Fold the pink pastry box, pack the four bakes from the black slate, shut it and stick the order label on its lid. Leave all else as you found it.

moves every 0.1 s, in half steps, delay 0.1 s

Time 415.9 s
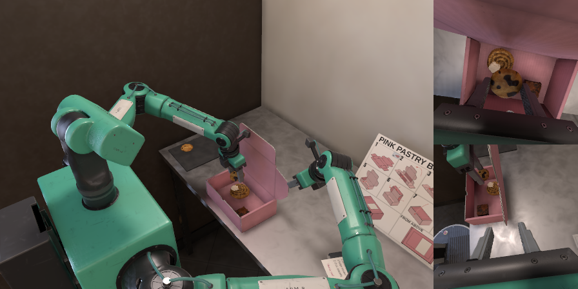C538 R554717473465577553583500555045e567682351 L512744509514599509555500416055e425672544

L548538452500504500500
L532566477497502503500e551534480
L518580497497500503500e534536484
L512580505497500503500
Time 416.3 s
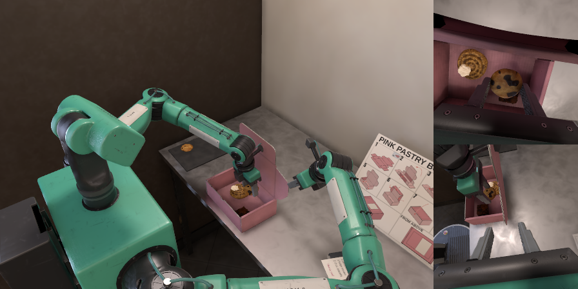C538 R555717473465577554583500555045e567682351 L522755500512599508553500415055e437679540

L506570505497500503500
L505556504
L502544501
L498534499
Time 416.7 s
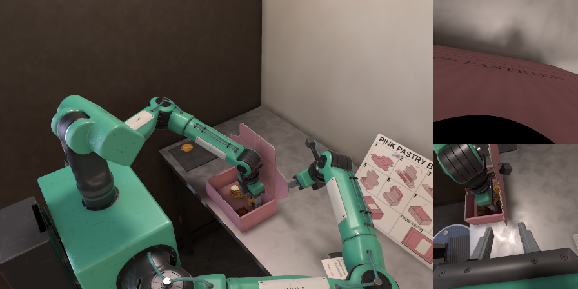C538 R555717473465577554583500555045e567682351 L524770501510599507553500415055e439686538

L498516499500500500500
L498504499
hold
hold
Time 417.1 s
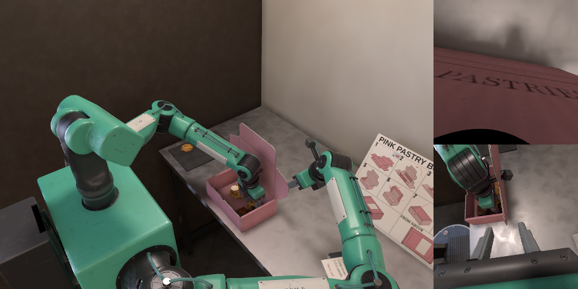C538 R555717473465577554583500555045e567682351 L524773501510599506553500415055e439688538

L498500499500500500512
hold
hold
hold
L497482497
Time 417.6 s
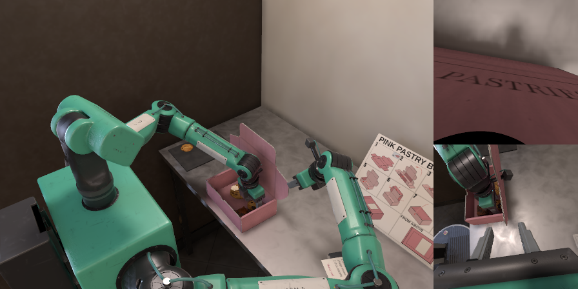C538 R555717473465577554583500555045e567682351 L524773501510599506553500415067e439688538

L494452495501500498500e494472508
L490420494503500497500e491454511
L485398493504500495500
L476398501504500495500
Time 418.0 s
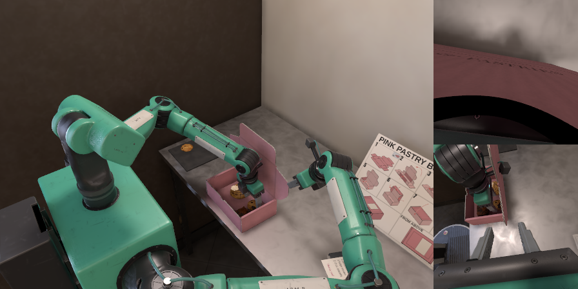C538 R555717473465577554583500555045e567682351 L522761500512599507553500415067e436679540

L461412522503498497500
L446440546
Re499504504 L435472568499496502500e417482524
L429494579e414490519
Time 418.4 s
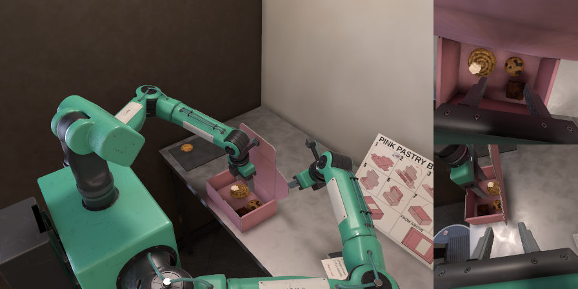C538 R555717473465577554583500555045e567682351 L513745507514599509554500416067e421673545

L428498583499496502500e409494515
L428496583499494502500e411500509
L428496583497494503500e415500505
L428498583497496503500e418496502
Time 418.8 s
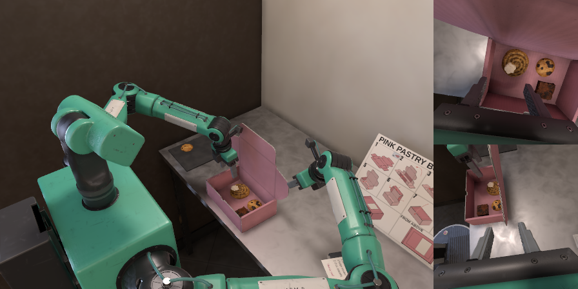C538 R554717473465577554583500555045e567682351 L499745524513599508557499418067e405672548

L428498583500496503500
L431500583499496504500
L435502584497494503500
L438508586497492503500
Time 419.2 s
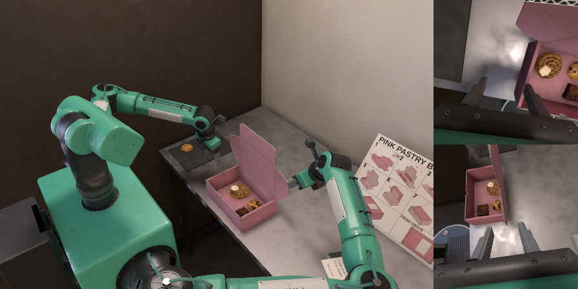C538 R554717473465577554583500555045e567682351 L482745545510599507560499420067e383672546

L441514589499492504500e464502493
L444518589498492506500e475498495
L446518590496490505500e487502497
L447520591496490505500e491504498
